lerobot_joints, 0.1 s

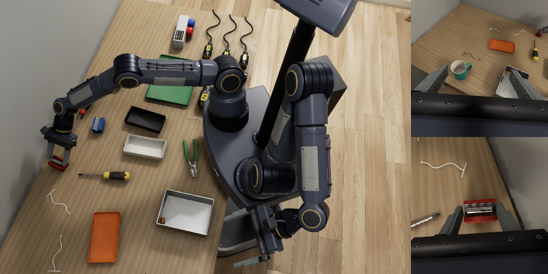R joints 6 76 -23 46 58 46 82, 736 -213 46, 45 50 -74, 74 -67 0, 59. L joints 73 -37 -7 138 52 68 66, 248 348 359, 80 -11 -58, -14 -99 -1, 110. Torso joints 579. Base. Camera 415 501 1290, -18 -44 -88, -95 32 4
{"right_j1.pos": 6.5, "right_j2.pos": 76.2, "right_j3.pos": -23.3, "right_j4.pos": 46.1, "right_j5.pos": 58.1, "right_j6.pos": 46.2, "right_j7.pos": 82.5, "right_grip.pos": 54, "left_j1.pos": 72.9, "left_j2.pos": -36.7, "left_j3.pos": -6.7, "left_j4.pos": 138.0, "left_j5.pos": 51.7, "left_j6.pos": 67.5, "left_j7.pos": 66.4, "left_grip.pos": 100, "t1.pos": 578.7, "forward.pos": 0.0, "left.pos": 0.0, "turn_left.pos": 0.0}

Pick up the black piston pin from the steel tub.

{"right_j1.pos": 6.2, "right_j2.pos": 75.2, "right_j3.pos": -23.3, "right_j4.pos": 47.1, "right_j5.pos": 58.0, "right_j6.pos": 46.3, "right_j7.pos": 82.4, "right_grip.pos": 54, "left_j1.pos": 72.9, "left_j2.pos": -36.7, "left_j3.pos": -6.7, "left_j4.pos": 138.0, "left_j5.pos": 51.7, "left_j6.pos": 67.6, "left_j7.pos": 66.4, "left_grip.pos": 100, "t1.pos": 578.8, "forward.pos": 0.1, "left.pos": 0.0, "turn_left.pos": 0.0}
